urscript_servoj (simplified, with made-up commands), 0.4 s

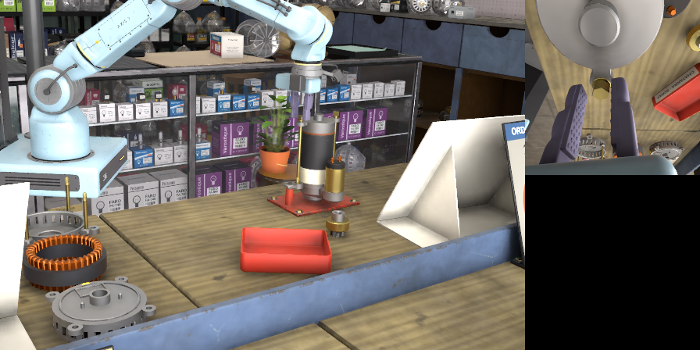R joints 3 46 -17 67 -11 82 87, 676 -127 227, 0 0 -100, 77 -64 0, 24. Torso joints 582. Base. Camera 615 -1601 527, -2 96 -29, 100 3 3
servoj([0.0539, 0.8018, -0.2952, 1.1633, -0.1912, 1.4330, 1.5158])
rq_move(170)
set_torso([0.582])
set_base([0.000, 0.000, 0.0000])

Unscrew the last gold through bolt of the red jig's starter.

servoj([-0.0650, 0.8184, -0.5448, 1.2113, -0.0072, 1.4446, 2.3178])
